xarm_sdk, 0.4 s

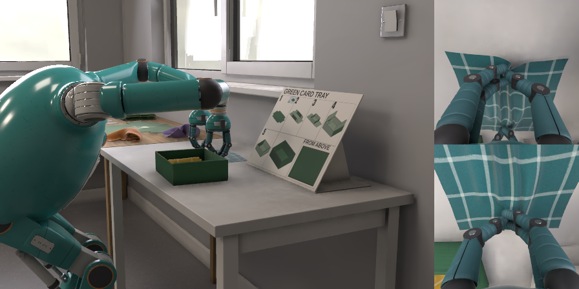R 560 -57 23, -1 0 -100, 100 0 -1, 0, tips 0 -6 145, 12 0 145, -12 5 147. L 560 129 23, 1 1 -100, 100 -1 1, 0, tips 0 5 145, 12 -6 147, -12 -1 145. Base. Camera -93 -1705 365, 36 92 -17, 93 -37 -1
right.set_servo_cartesian([559.9, -56.6, 23.3, -179.4, -0.1, 89.9])
right.set_gripper_position(0)
right.move_thumb(0.0, -5.5, 145.3)
right.move_index(11.5, 0.3, 144.9)
right.move_middle(-11.5, 5.3, 147.3)
left.set_servo_cartesian([560.0, 128.6, 23.3, 179.6, -0.3, 89.2])
left.set_gripper_position(0)
left.move_thumb(0.0, 4.8, 144.8)
left.move_index(11.5, -6.4, 147.2)
left.move_middle(-11.5, -0.8, 144.8)
base.move(0.0, 0.0, 0.0)

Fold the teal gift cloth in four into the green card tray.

right.set_servo_cartesian([560.3, -56.9, 35.2, -179.4, -0.1, 89.9])
right.move_thumb(0.0, 4.3, 140.4)
right.move_index(11.5, -3.1, 143.1)
right.move_middle(-11.5, -3.8, 143.3)
left.set_servo_cartesian([560.0, 128.6, 34.8, 179.7, -0.3, 89.2])
left.move_thumb(0.0, -3.4, 140.7)
left.move_index(11.5, 1.9, 143.0)
left.move_middle(-11.5, 2.2, 143.1)
base.move(-0.2, -0.2, 0.0)
